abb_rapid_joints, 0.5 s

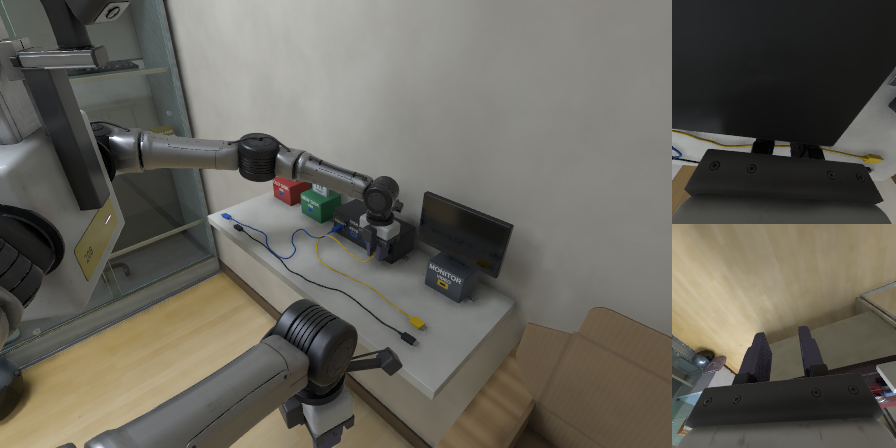R joints 114 72 -121 113 -87 79 -159, 446 -409 128, 0 0 -100, 30 -95 0, 36. L joints 83 4 -97 40 91 -80 67, 691 66 39, 0 0 -100, 51 -86 0, 20. Torso joints 361. Base. Camera 406 -694 637, 19 82 -53, 98 -22 0
T_ROB_R: MoveAbsJ [113.7,72.2,-121.4,112.7,-86.7,79.2,-159.3], vmax, fine, tool0;
T_ROB_R: g_MoveTo 35.8;
T_ROB_L: MoveAbsJ [82.9,3.9,-96.9,39.6,91.0,-79.8,66.8], vmax, fine, tool0;
T_ROB_L: g_MoveTo 19.8;
Set_torso [360.8];
Set_base [0.0,0.0,0.0];

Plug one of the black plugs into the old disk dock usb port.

T_ROB_R: MoveAbsJ [112.9,70.8,-121.2,111.9,-86.5,78.4,-155.7], vmax, fine, tool0;
T_ROB_R: g_MoveTo 32.8;
T_ROB_L: MoveAbsJ [83.8,4.9,-96.4,41.8,91.1,-81.1,68.5], vmax, fine, tool0;
T_ROB_L: g_MoveTo 32.8;
Set_base [-0.1,-0.1,0.0];
